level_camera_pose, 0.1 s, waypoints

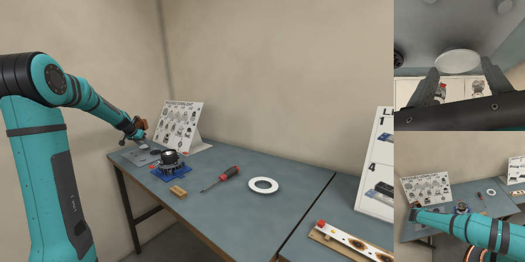R -357 353 1055, 25 81 53, -91 0 42, 64. Camera 399, -3 28 96, 99 11 0
R411588514525581553409500542064

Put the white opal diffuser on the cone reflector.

R418582503525581552410500543063
